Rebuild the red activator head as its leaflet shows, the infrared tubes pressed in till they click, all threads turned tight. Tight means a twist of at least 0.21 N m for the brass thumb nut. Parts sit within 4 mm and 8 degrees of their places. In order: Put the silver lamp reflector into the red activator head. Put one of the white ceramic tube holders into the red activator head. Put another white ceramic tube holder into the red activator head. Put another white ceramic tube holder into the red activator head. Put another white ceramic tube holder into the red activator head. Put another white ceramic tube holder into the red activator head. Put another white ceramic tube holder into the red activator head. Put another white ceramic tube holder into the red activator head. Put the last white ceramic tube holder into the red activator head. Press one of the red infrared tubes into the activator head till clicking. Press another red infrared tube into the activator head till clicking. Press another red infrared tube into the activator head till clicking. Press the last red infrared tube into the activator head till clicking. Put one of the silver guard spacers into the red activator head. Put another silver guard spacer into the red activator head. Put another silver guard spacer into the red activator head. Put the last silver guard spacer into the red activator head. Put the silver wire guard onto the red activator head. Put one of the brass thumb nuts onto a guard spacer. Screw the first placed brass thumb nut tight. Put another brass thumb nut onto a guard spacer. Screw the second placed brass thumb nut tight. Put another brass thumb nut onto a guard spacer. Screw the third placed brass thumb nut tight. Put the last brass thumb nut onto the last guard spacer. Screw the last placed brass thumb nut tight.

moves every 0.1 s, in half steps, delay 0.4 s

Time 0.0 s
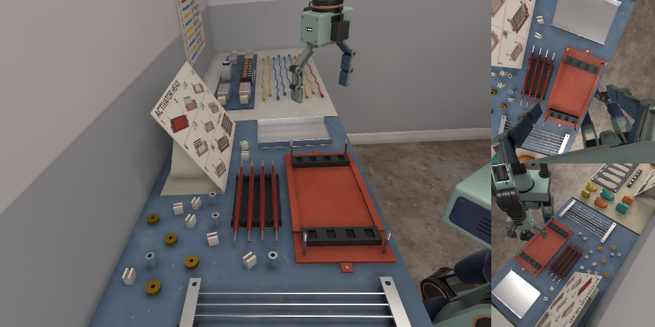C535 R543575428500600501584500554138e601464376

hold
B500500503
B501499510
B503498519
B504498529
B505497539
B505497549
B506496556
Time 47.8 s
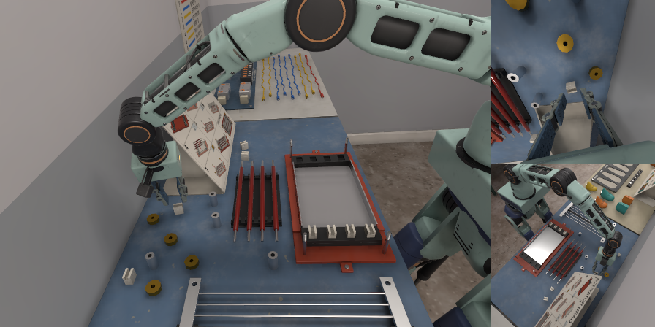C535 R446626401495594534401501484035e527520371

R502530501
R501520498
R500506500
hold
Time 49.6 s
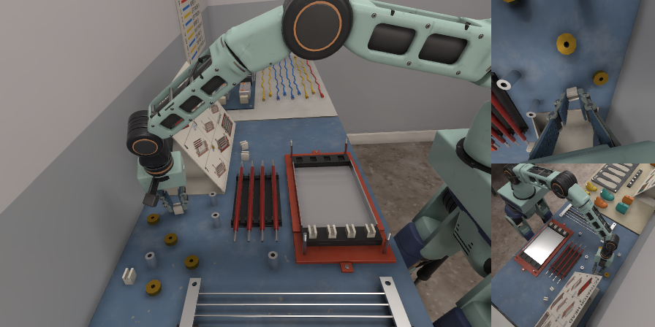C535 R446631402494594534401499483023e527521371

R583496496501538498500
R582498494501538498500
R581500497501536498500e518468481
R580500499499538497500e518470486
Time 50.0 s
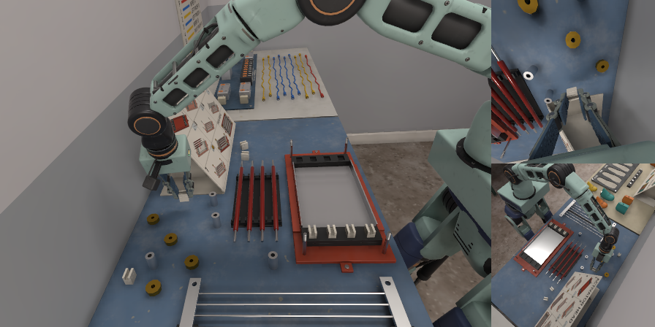C535 R457622401499594534400499499023e532507369

R577500507499538497500
R576500515501538498500
R572502524501536498500
R569500533501536498500
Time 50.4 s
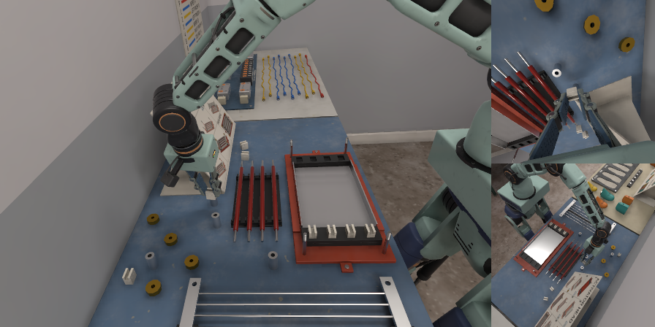C535 R474621400508594533404499527023e536499365

R566500541498538499500
R563500548498538499500
R562500550501536498500
R562500550501536498500
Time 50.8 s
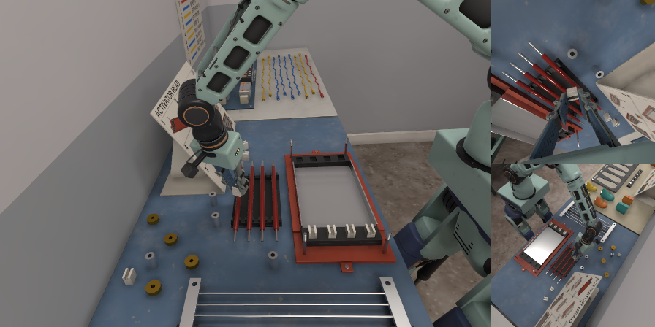C535 R489621403516594530413499549023e539495365

R562498550500536500500
R561500552500536500500
R559500551501536498500
R559500551501536498500
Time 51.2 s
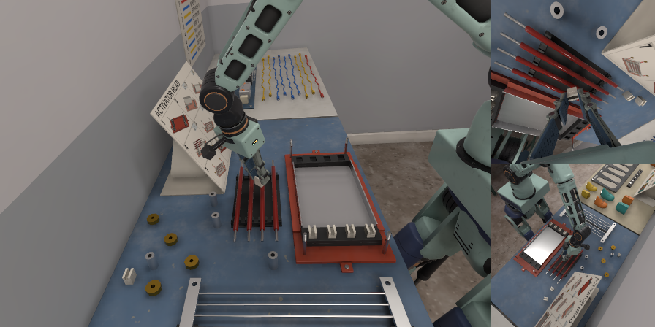C535 R505621414525594523433500574023e542492373

R562500550500536500500
R560498549500536500500
R560498549500536500500
R559500551500536500500
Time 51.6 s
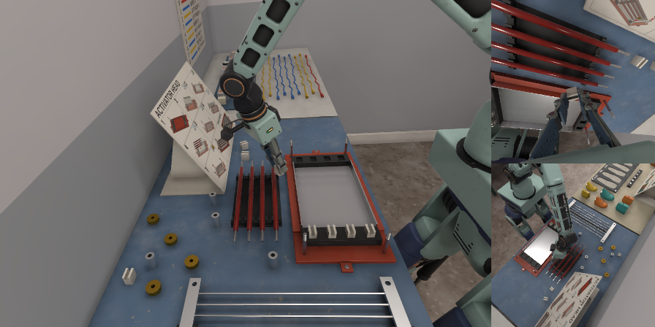C535 R518621426531594516456500590023e544491381

R556502548500534500500
R550504541501530498500
R537508532501522498500
R522512520500514500500
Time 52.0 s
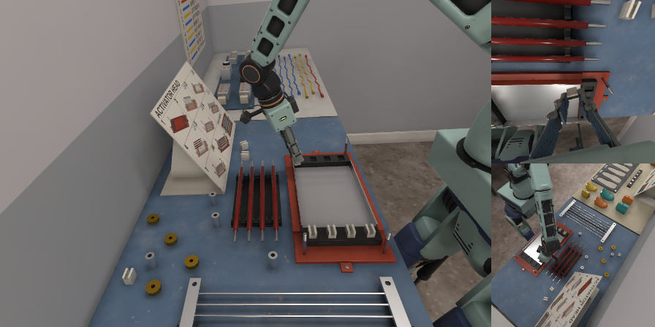C535 R532621437533594506482500598023e548490390

R512508509
hold
hold
hold
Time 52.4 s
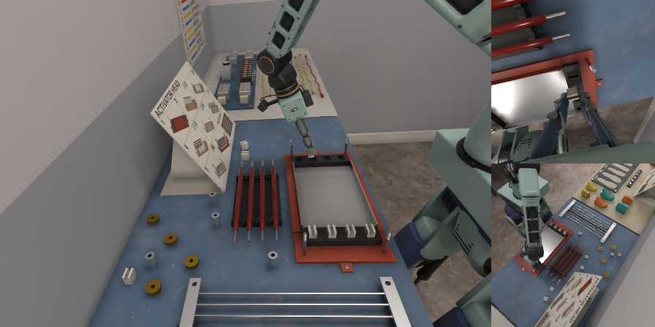C535 R541622444534594500501500600023e549491395

R500502500501500498500
R499504502500500494500
R501506503500500489500
R501508503500500489500
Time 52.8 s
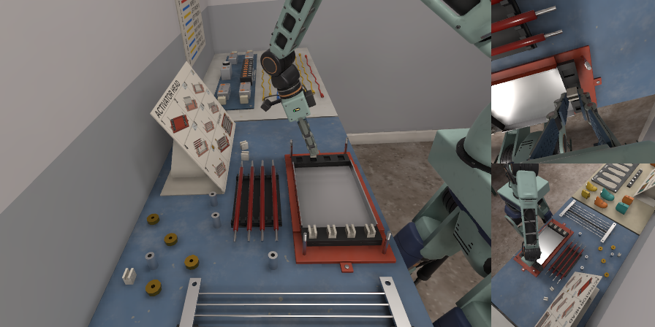C535 R542623445534594499503500600023e549492397

R501516503499500491500
R499522502e481526499
R500524500
R500518500500498500500
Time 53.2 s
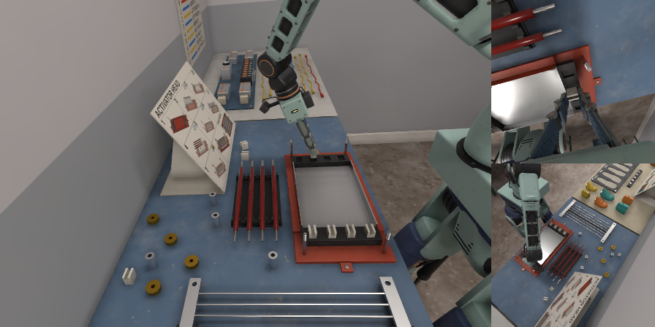C535 R542624446539592499504500600023e546495397

R502512501
hold
hold
R502506501501500498510
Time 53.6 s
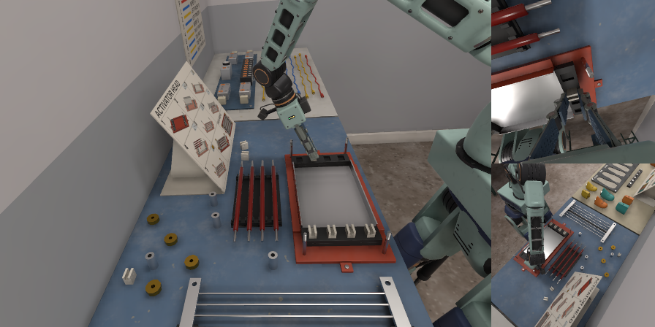C535 R542629446542591499503500600023e543500397

hold
hold
hold
R500494500
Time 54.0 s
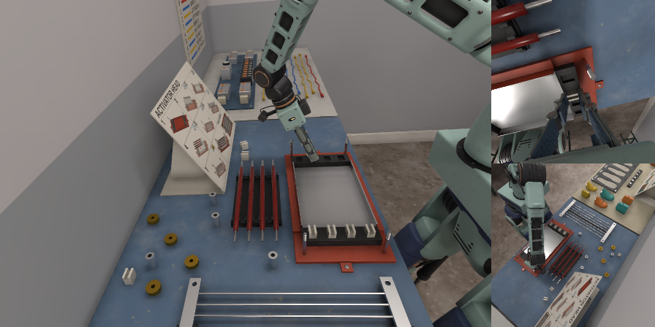C535 R542629446543590499503500600025e542500397

R500480500
R494458500500502504500
R480438496500504511500
R459446495501506520500
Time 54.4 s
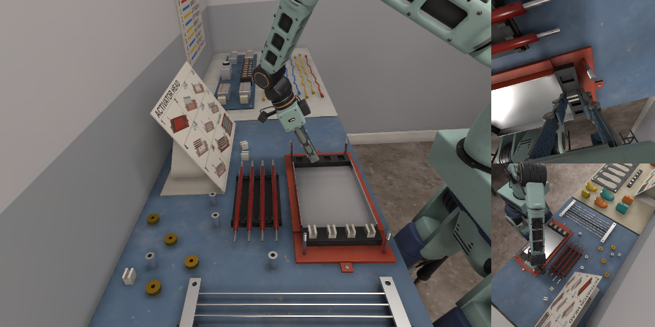C535 R542629446543590499503500600033e542500397

R438470495502508529500
R422490502501510530497
R407498517502510529500
R400500529503508525500
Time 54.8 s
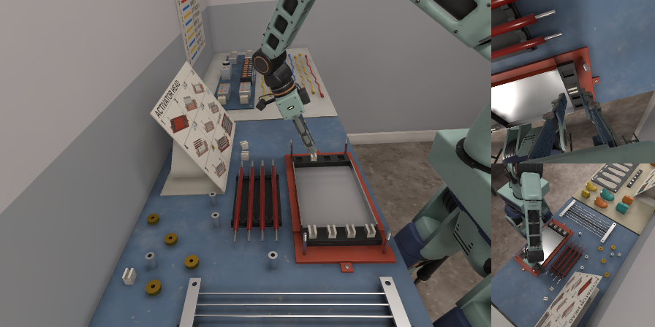C535 R538618446535594499506499600034e548491394

R401502538503506520500
R401502543502506518500
R404506546500506515500
R410518542501506513500
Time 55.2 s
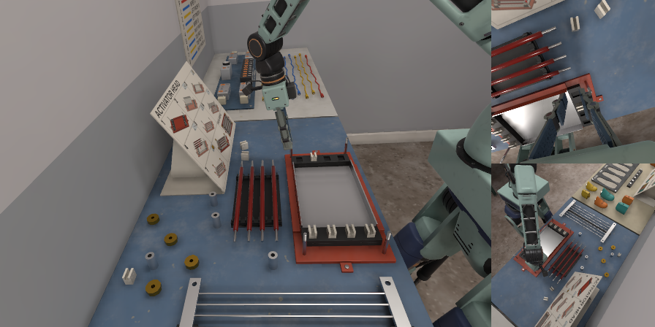C535 R519617449515599499512499599031e550491397

R425536537502504512497
R447544526503502510500
R475542514
R491530505
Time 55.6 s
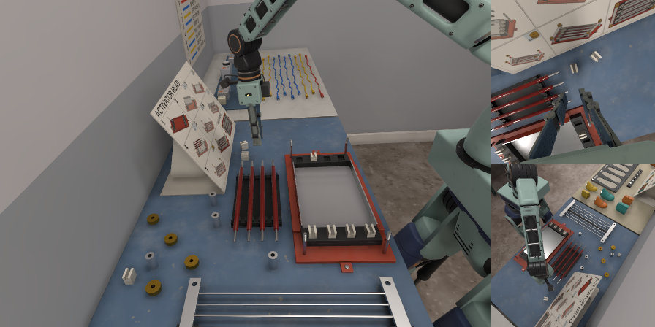C535 R498618458504600499517500599031e545502404

hold
R500504500
hold
hold
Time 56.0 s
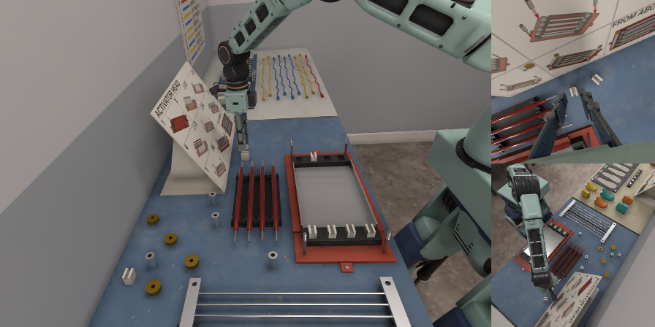C535 R491627462500600500518500598028e542510408

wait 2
R502514501500502500500
R501528503500504500500
R501536503
R500530500
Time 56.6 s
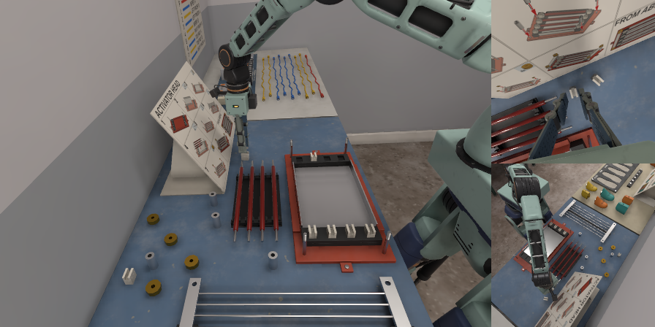C535 R491627462500600500518500598028e542510408

R500518500
hold
hold
R500500500500500500481
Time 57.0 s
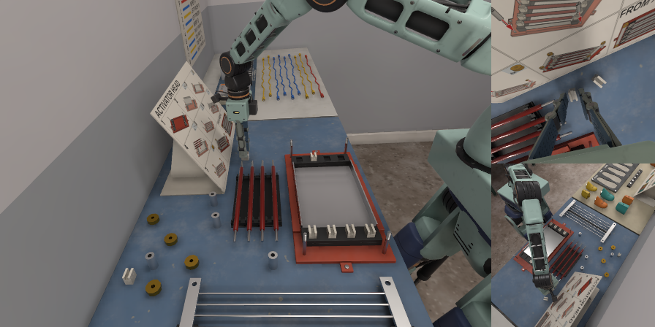C535 R491633462500600500520500598028e541513409

hold
hold
hold
hold
hold
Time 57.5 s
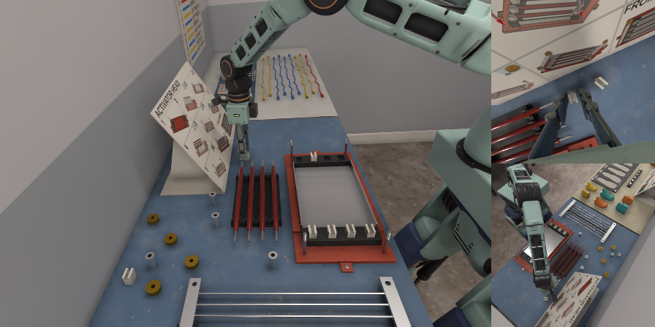C535 R491635462500600500519500598025e541515410

hold
hold
R502482501
R505462498500502500500
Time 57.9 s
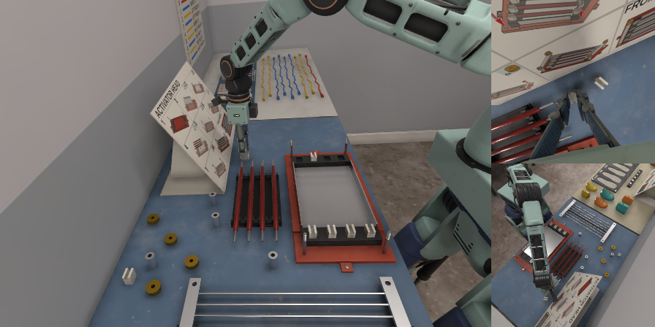C535 R491635462500600500519500598016e541515410

R525446486500510500500
R550444472500520500500e521426463
R574458458500528500500
R590480452499532497500
R598496448499536497500
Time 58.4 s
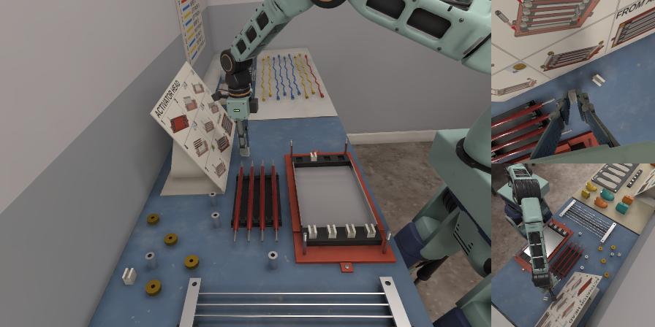C535 R492629462500600500521500598016e542512409

R599498446499538497500
R597500446499536497500
R599500446499538497500
R591500454499538497500
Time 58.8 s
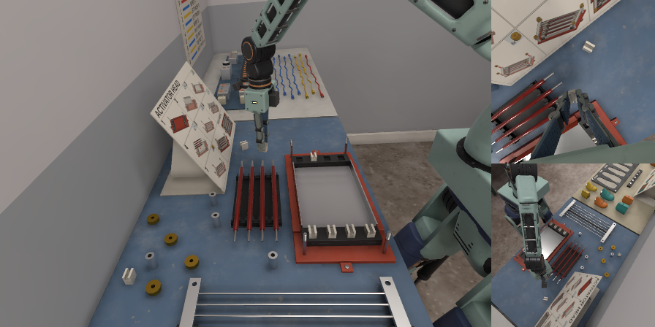C535 R509622453499600501542500591016e548495401

R586500461498538499500
R573500473498538499500
R559500487499538497500
R542500502499538497500
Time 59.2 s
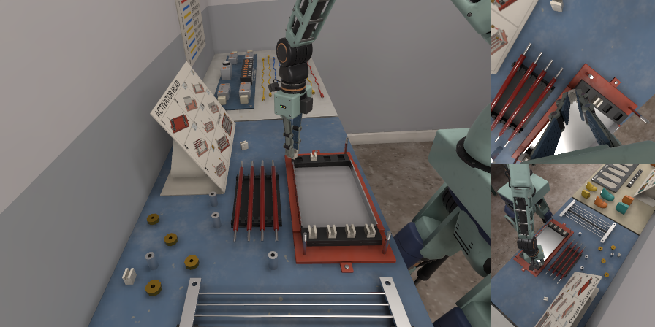C535 R532622440499600501568500573016e558481393

R530500512500538500500
R522500520500538500500
R521500523501538498500
R518500524501538498500
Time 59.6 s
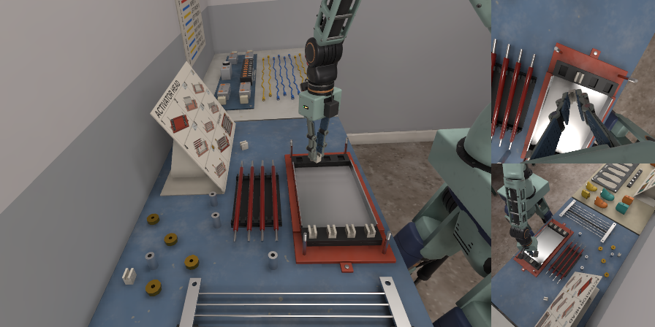C535 R545622436500600500585500553016e562478392

R518500524500538500500
R518502524500536500500
R517504522500532500500
R511508515500524500500e489512506
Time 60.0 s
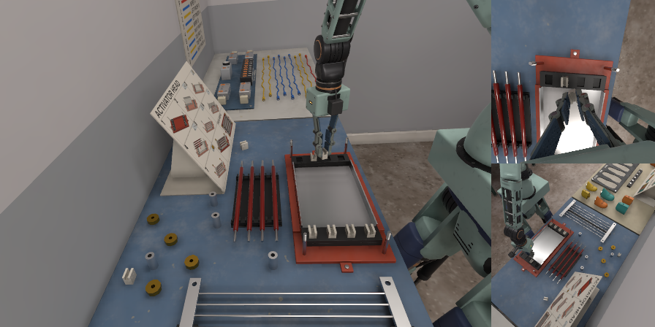C535 R550622441500600500597500523016e562479393

R507510509500516500500
R503508503
hold
hold
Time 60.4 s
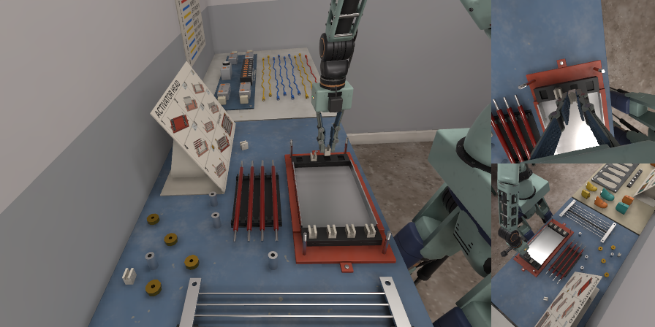C535 R554623445500600500600500499016e560481396

hold
R500512500
R500524500
R502528501499500502500
R502524501
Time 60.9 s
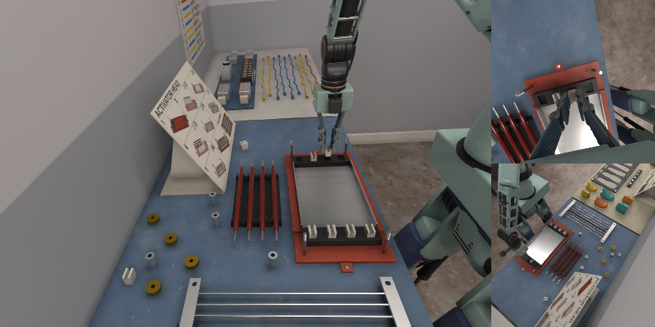C535 R554624446500600500600500496016e559481396

R500514500
hold
hold
hold
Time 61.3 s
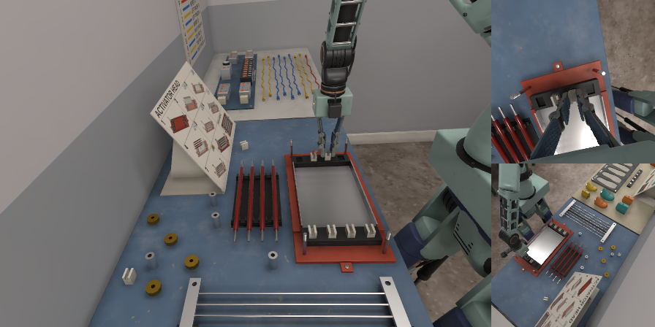C535 R554628446500600500600500496016e559484399

hold
hold
hold
R499502502
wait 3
R502502501500500500510
hold
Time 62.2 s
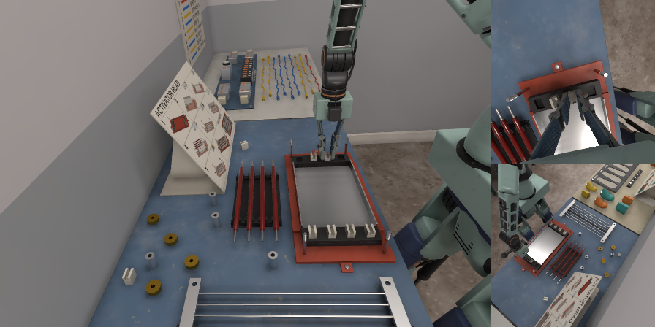C535 R554630446499600500600501496016e558485401

hold
hold
R500492500
R500476500
R492454503500502500500
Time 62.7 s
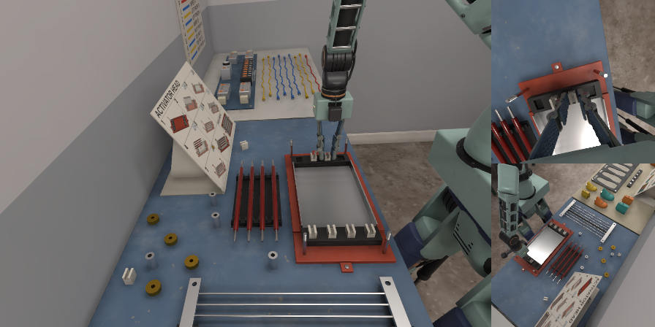C535 R554630446499600500600501496026e558485401

R484432507500508500500
R466434517498516499500
R444454527498526499500
R428478536501534498500
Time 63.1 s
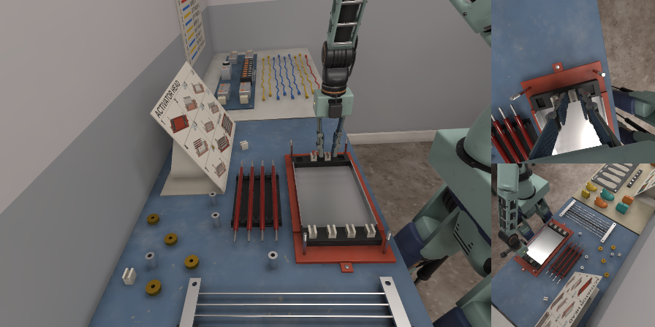C535 R554624446499600500600501496026e560482397

R423492538501538498500
R423498538500538500500
R425500537500536500500
R424500539502536501500
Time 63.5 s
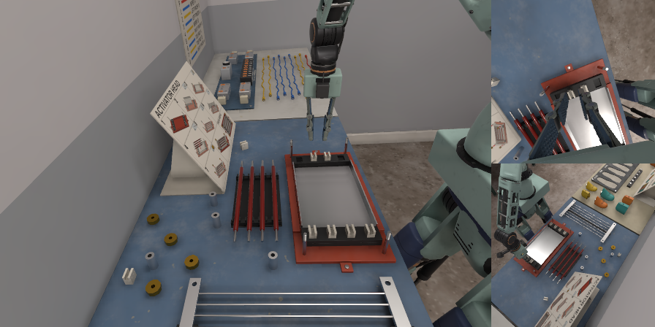C535 R545614451499600499598501481026e559480392

R425502537502536501500
R425500537502536501500
R423500538501536503500e465556512
R424500539501536503500
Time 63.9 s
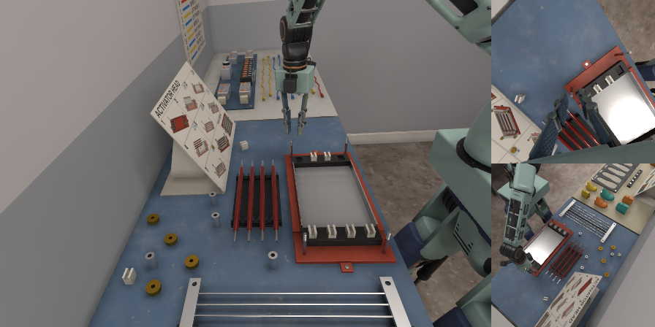C535 R527613460500600500587499451026e547492392

R424500539500538500500
R424504539500538500500
R424510539501536503500
R433528534501532503500
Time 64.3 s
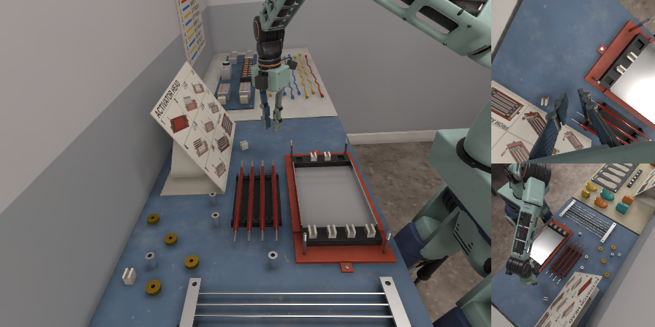C535 R512613467500600500573500432026e541501394

R449552525501526503500
R465564518501518503500
R483552510
R495532502
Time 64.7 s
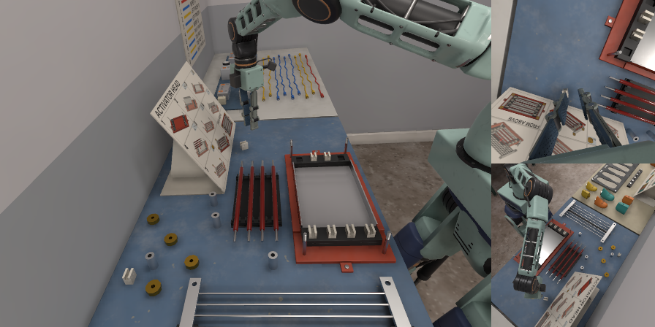C535 R496615476501600499552499415026e536516401

hold
R500502500502500501500
hold
hold
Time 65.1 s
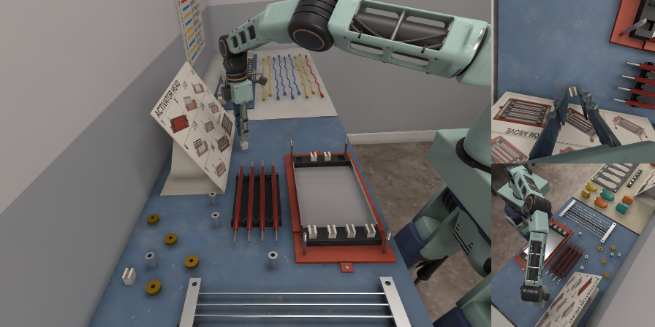C535 R490627479500600499542499409026e535530408

R504516501500502500500
R504530501500504500500
R504536501
R502530501
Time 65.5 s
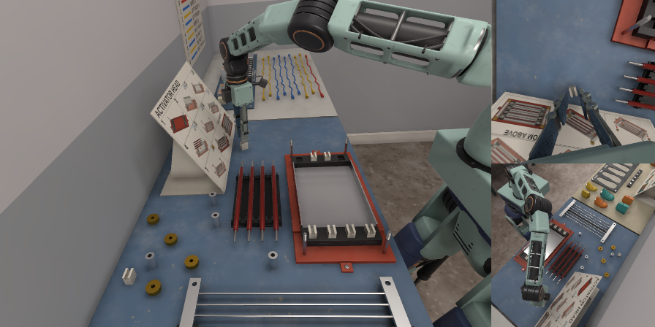C535 R490627479500600500542500409026e534530408

R500520500
hold
hold
R500498500500500500482
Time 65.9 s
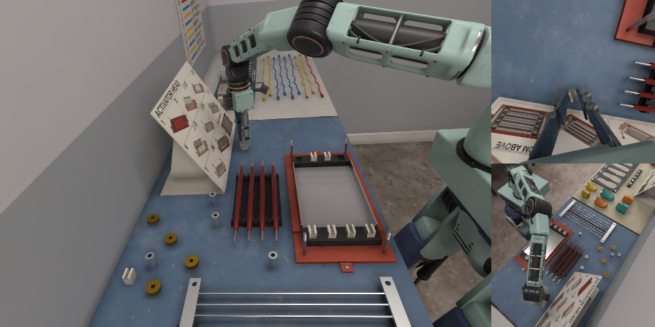C535 R490634479500600500541500409026e534534409

hold
hold
hold
hold
hold
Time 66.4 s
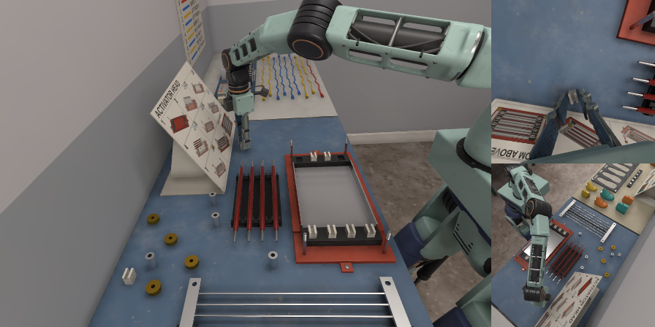C535 R490635479500600500541500409025e534534409

hold
hold
R500484500
R502464501
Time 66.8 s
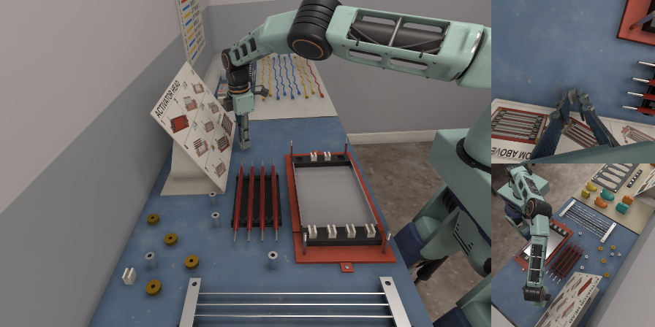C535 R490635479500600500541500409016e534534409

R511440500500492500500
R522430498500484500500e503448482
R534446496500474500500
R543474495498468499500
R552492495499464497500
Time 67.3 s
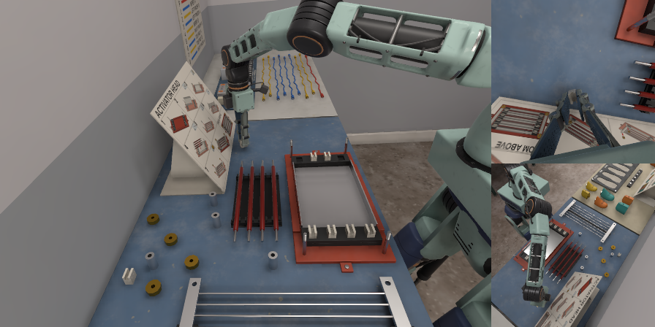C535 R491629479500600500541500409016e535529408

R558498489501464498500
R566498479500464500500
R576498470500464500500
R586500461498464499500
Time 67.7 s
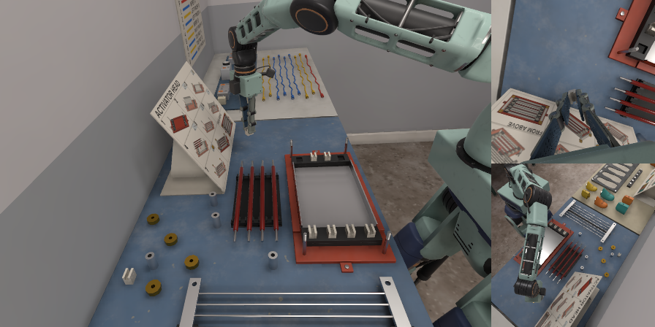C535 R497620478499600500557501418016e536520405

R589498453499466497500
R593498451499466497500
R594500451499468497500e533444481
R595500449499468497500
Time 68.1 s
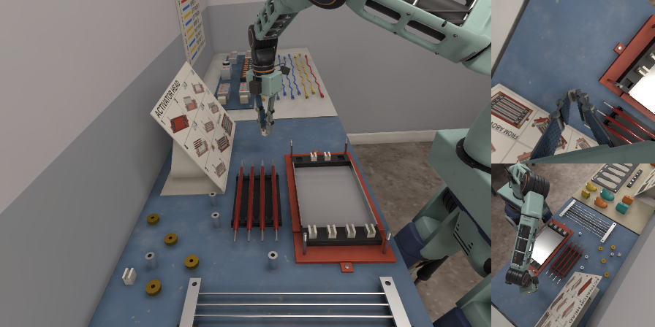C535 R512620474499600501577501436016e539508401

R591500450499468497500
R593500449498468499500
R594500451498470499500
R589504454498470499500
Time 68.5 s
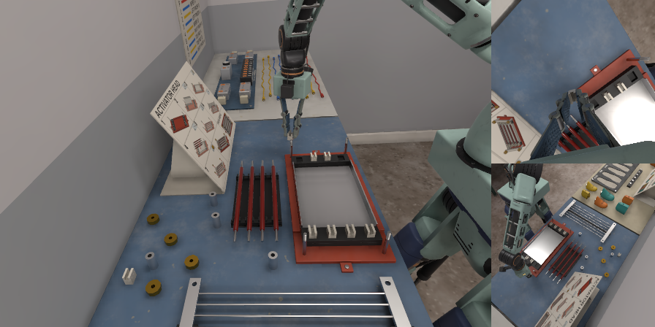C535 R532620463499600500591501458016e547494396

R579510458499472497500
R552518471499482497500
R527524485500492500500
R512516496500496500500
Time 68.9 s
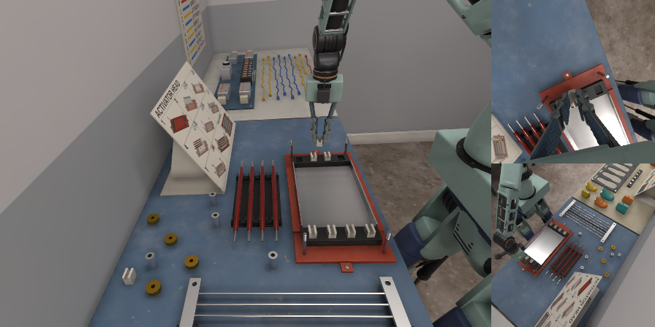C535 R552620452499600500598501481016e558482396

R505506498
hold
R498500499
hold
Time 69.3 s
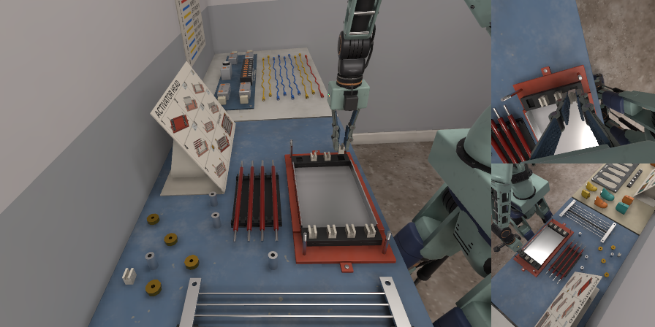C535 R564623446500600500600500496016e565479399

hold
R499510502
R499522502499502497500
R499528502
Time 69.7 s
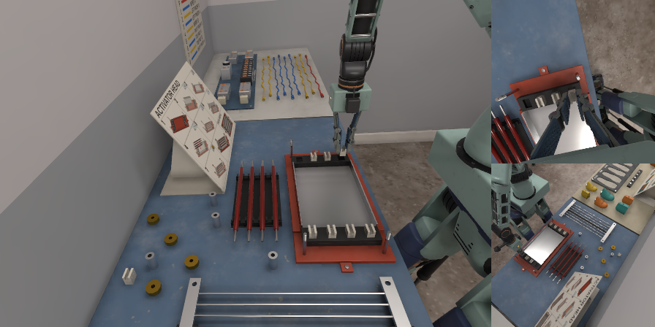C535 R565624445500600500600500497016e565479399

R498526499
R500514500
hold
hold
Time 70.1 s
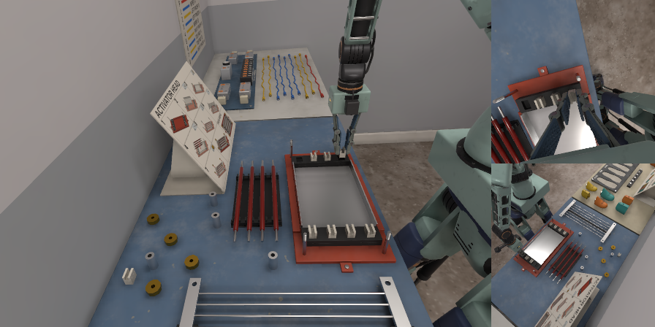C535 R565627446501600499600499496016e563482402

R500500500500500500510
hold
hold
hold
